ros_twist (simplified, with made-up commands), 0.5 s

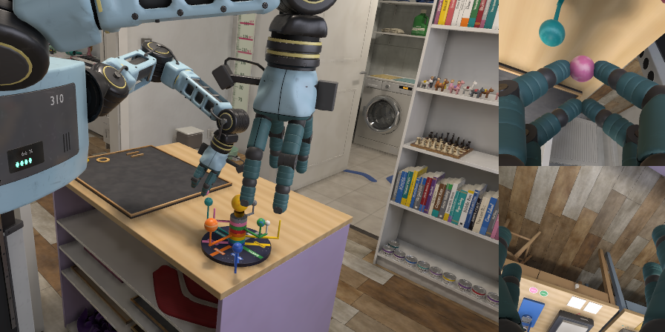R 563 -93 1218, 0 0 -100, 0 100 0, 112, tips 19 -66 131, 19 66 131, -19 66 131, -19 -66 131. L 246 436 930, -37 -1 -93, 8 -100 -1, 16, tips 18 16 130, 19 -16 130, -19 -7 128, -19 7 128. Base. Camera 648 -544 1400, -24 90 -35, 95 29 9

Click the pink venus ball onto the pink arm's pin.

right_twist: {linear: {x: 0.001, y: 0.000, z: 0.000}, angular: {x: 0.00, y: 0.00, z: 0.00}}
right_gripper: {position: 0.112}
right_thumb: {thumb_x: 0.000, thumb_y: 0.000, thumb_z: 0.000}
right_index: {index_x: 0.000, index_y: 0.000, index_z: 0.000}
right_middle: {middle_x: 0.000, middle_y: 0.000, middle_z: 0.000}
right_ring: {ring_x: 0.000, ring_y: 0.000, ring_z: 0.000}
left_twist: {linear: {x: 0.073, y: -0.068, z: 0.027}, angular: {x: -0.01, y: 0.08, z: -0.39}}
left_gripper: {position: 0.001}
left_thumb: {thumb_x: 0.000, thumb_y: 0.000, thumb_z: 0.000}
left_index: {index_x: 0.000, index_y: 0.000, index_z: 0.000}
left_middle: {middle_x: 0.000, middle_y: 0.000, middle_z: 0.000}
left_ring: {ring_x: 0.000, ring_y: 0.000, ring_z: 0.000}
cmd_vel: {linear: {x: 0.000, y: 0.000}, angular: {z: 0.000}}
